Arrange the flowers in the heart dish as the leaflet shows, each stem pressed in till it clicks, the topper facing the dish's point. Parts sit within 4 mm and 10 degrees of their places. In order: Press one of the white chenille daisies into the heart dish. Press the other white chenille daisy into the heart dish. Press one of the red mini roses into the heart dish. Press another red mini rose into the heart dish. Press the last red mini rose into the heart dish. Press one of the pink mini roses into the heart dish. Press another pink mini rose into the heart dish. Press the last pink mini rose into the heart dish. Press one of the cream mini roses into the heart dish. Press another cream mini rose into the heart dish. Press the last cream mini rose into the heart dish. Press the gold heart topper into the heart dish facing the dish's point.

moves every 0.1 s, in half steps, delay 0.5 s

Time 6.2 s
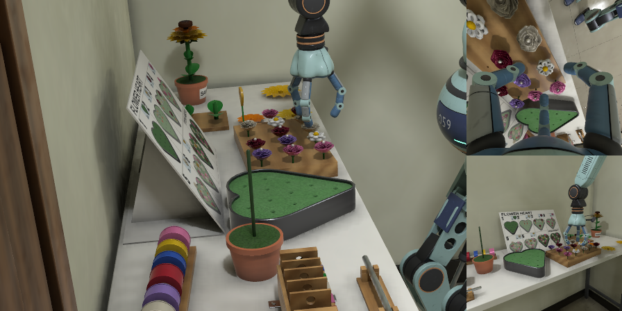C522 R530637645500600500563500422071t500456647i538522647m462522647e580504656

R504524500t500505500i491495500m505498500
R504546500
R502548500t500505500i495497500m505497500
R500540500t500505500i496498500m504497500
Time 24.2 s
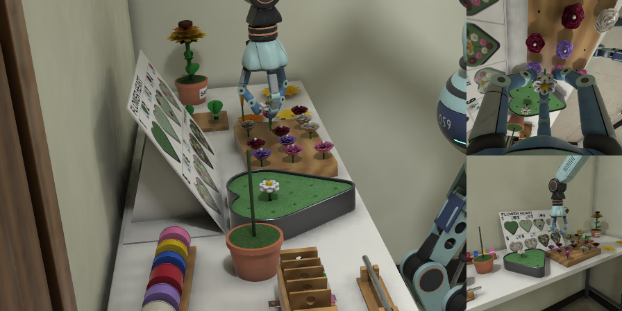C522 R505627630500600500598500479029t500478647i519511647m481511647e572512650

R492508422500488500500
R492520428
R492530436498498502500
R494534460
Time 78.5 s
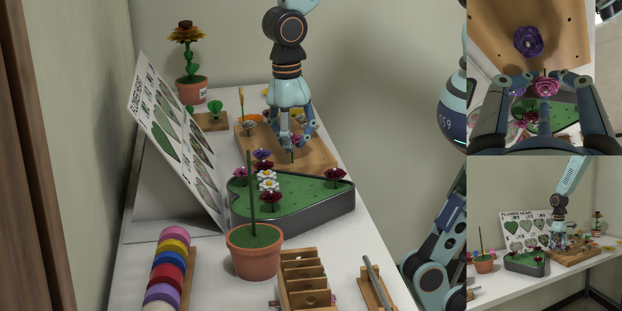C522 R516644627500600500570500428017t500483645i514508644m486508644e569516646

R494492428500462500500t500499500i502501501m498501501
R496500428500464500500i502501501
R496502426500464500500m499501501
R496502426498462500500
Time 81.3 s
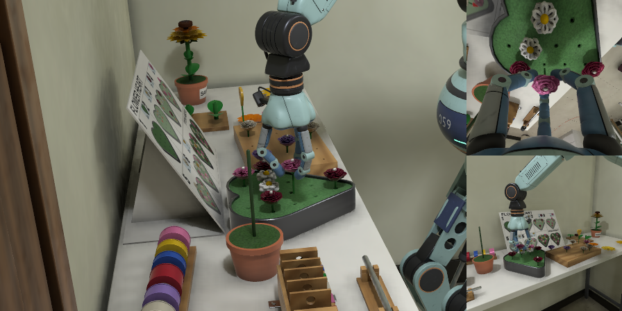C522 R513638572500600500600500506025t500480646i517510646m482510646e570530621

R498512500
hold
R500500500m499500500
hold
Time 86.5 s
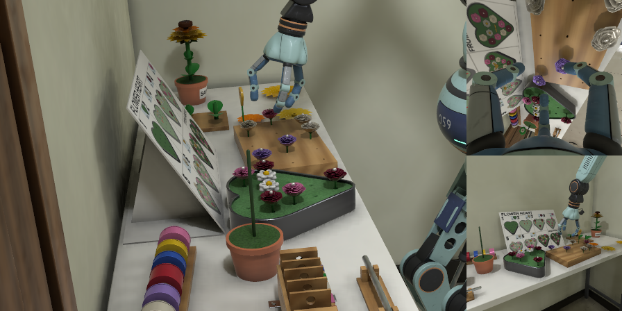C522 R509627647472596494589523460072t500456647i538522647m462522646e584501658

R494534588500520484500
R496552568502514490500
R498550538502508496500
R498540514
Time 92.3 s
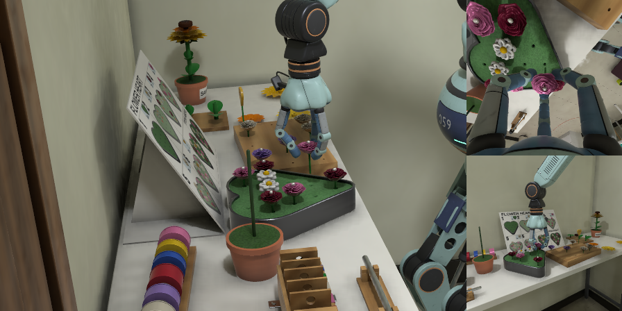C522 R523636591500600500600500506028t500478647i519511647m481511646e576516632

R500528500
R500526502
R500522502
hold
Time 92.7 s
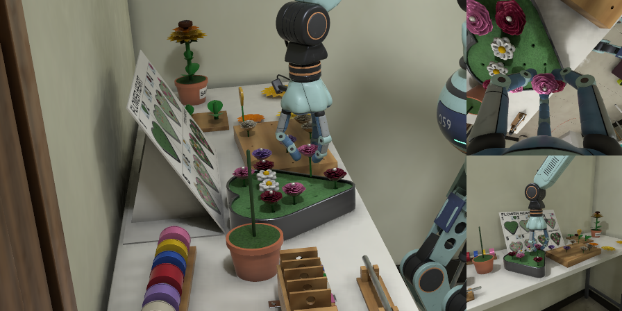C522 R523638591500600500600500506028t500478647i519511647m481511646e575517631

R500502500
hold
hold
R500496500t500489500i511506500m489506500
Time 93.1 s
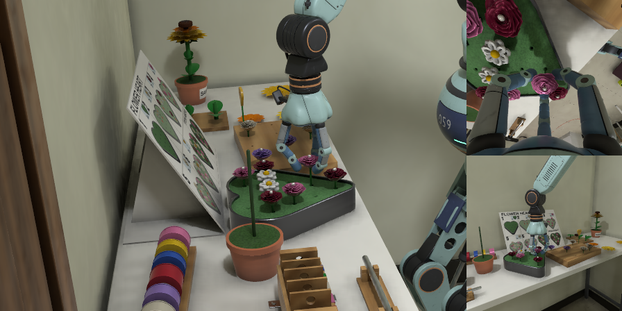C522 R523644591500600500600500506028t500478647i519511647m481511646e573521629

R500490500t500479500i519511500m481511500
R502480502494500506500
R502472502488500514500
R502470500482500522500
R502472498480500526500
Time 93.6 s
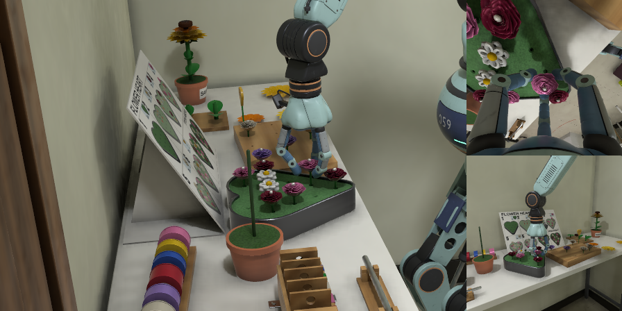C522 R523645591500600500600500506028t500478647i519511647m481511646e572521629

R500476494478500526500
R498482490476500526500
R498488488476500528500
R498490488478500528500
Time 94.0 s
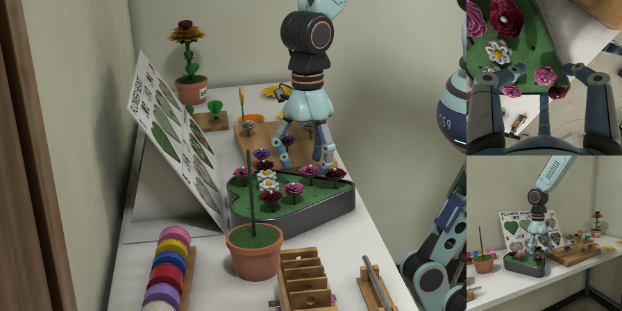C522 R523641591495600495600506506068t500458647i536521647m464521647e575517632

R498492490480500528500
R500494490478500528500
R500496490478500528500
R500498490478502530500
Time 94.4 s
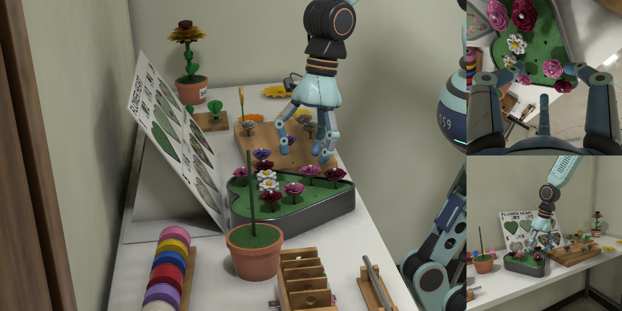C522 R522636589476595479597526503071t500457647i538522647m462522647e582509636

R500504494478502528500
R502512498482500524500
R502522502490500516500
R502530504
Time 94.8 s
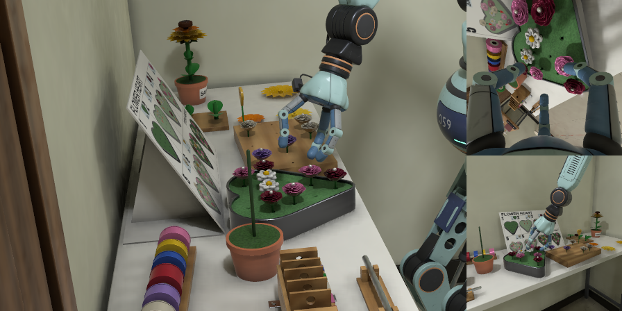C522 R521634586457583464589546498071t500457647i538522647m462522647e584507638

R502534506
R502532506i505508502
R500524504i508514503
R500516500i512519505
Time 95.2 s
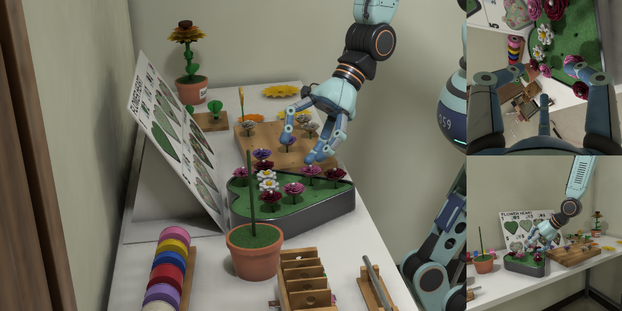C522 R521634584443568454580560490071t500457647i538522647m462522647e581511635

R500512498498500498500i515523505
Ri517526505
Ri519528504
R500510496i521531504
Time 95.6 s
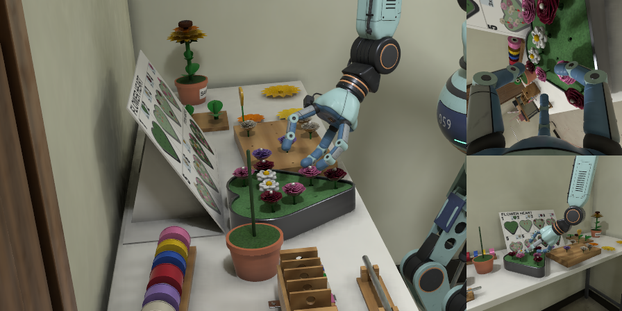C522 R522639586439564452576564488062t500457647i529508643m462522647e577515632

R500490496i523533503
R502468502500500496500i523535502
R506452526506504488500i519532499
R508448554514508480500i512524497
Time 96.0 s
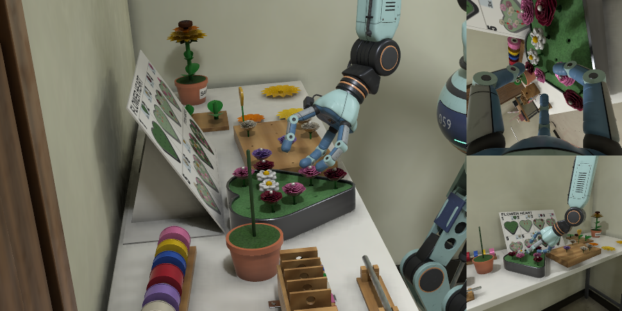C522 R521639586439563452576564488062t500457647i530507643m462522647e577515632

R508460578518512476500i497499500
R508482592518516474500i487484501
R508494594520518472500i485481501
R508498590520516472500i489486500
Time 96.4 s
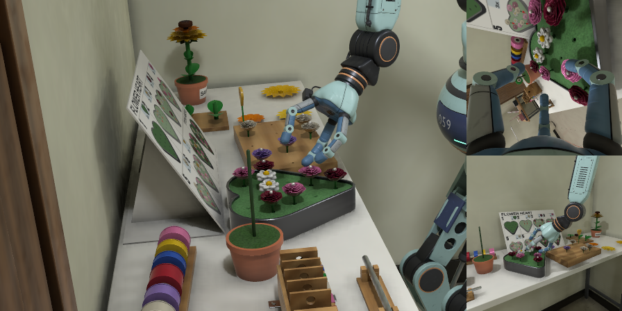C522 R521635586439564453576564489074t500457647i543521648m462522647e579512634

R506498580516514474500
R504498568512512478500i498496500
R504498564510514478500i499498500
R504500576512516474500
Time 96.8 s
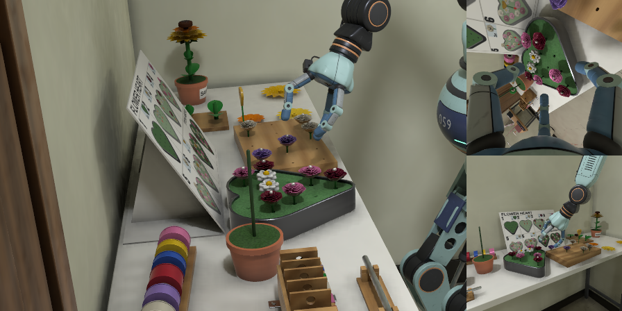C522 R523627605448579468585551488079t500457647i546533647m462522647e589501646

R504500586512518472500
R504498590510520472500
R506500592510520470500
R506506592508522470500
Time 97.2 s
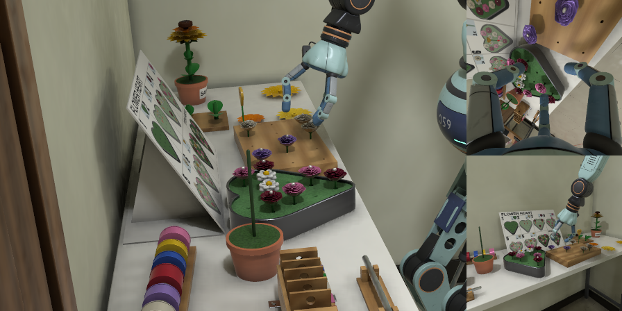C522 R525627621461590481592537483072t500457647i538522647m462522647e592497652

R506514592508522472500
R506534580506520476500
R504552564506516480500
R502552538504510488500
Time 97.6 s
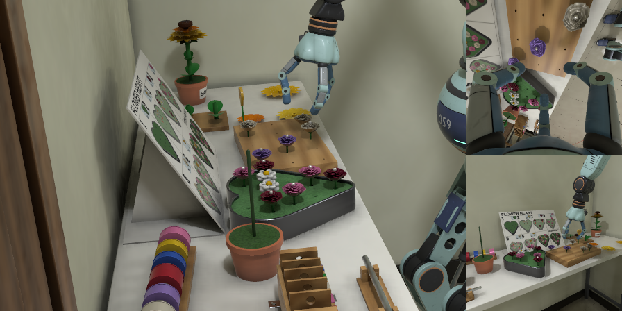C522 R527627640478597492594519473071t500457647i538522647m462522647e592497657

R500540514
R500524502
R502512500
R500504500
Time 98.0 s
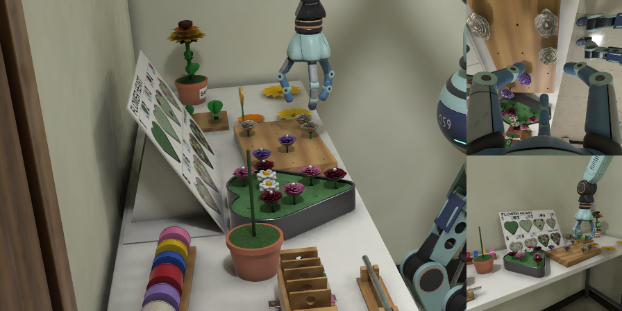C522 R529633658496600498591502459071t500457647i538522647m462522647e585500662

R500502500
hold
hold
R500528496t500512500i489494500m510494500
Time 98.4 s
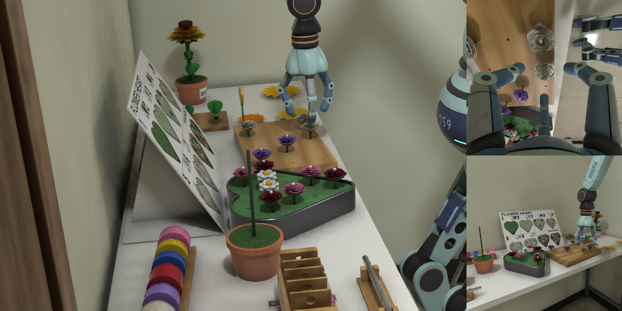C522 R529640662500600499590500456071t500457647i538522647m462522647e577505663

R498554494
R498550496t500513500i489494500m510494500
R500532498t500513500i489494500m511494500
R502516500t500503500i496497500m505497500
R500508500t500505498i494496498m506497498
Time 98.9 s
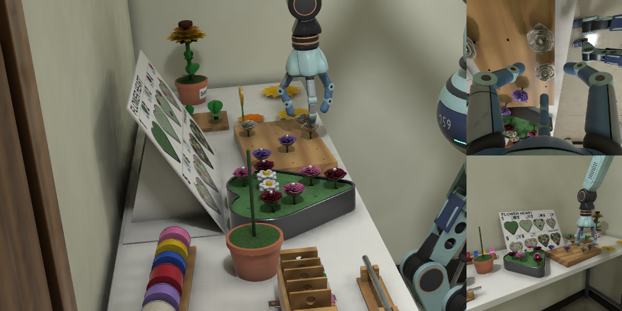C522 R529641662500600500590500456071t500457647i538522647m462522647e577505663

Rt500503500i496497500m504498500
Rt500504499i496498499m503498499
Rt500506499i494496498m506496498
Rt500501500i499500500m502499500
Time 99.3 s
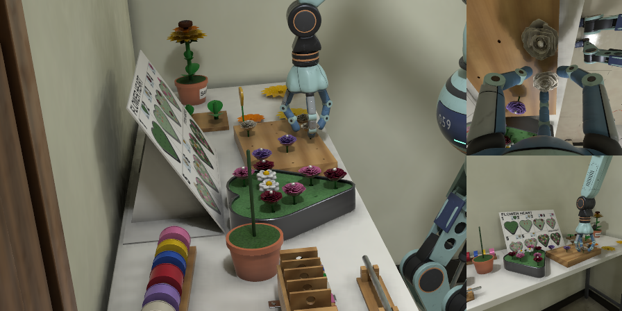C522 R529651661500600500590500456044t500471647i526515647m473515647e570511662

R500498500t500502499i497499499m502499499
R500488500t500499501i502501502m499501502
R500474500t500502500i498499500m502499500
R500456500t500505499i494496498m506497498
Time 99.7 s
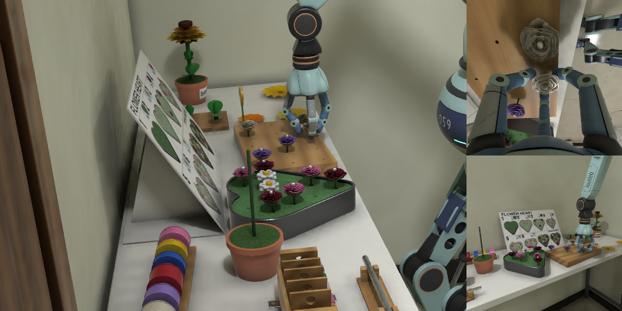C522 R529652661500600500590500456031t500477646i520511646m479512646e569512662

R500440498t500501500i498499500m501499500
R496422488500498500500t500503499i496498498m505497498
R488414474500496500500t500501499m502499499
R476432446500490498500t500500499i500500499m501499500
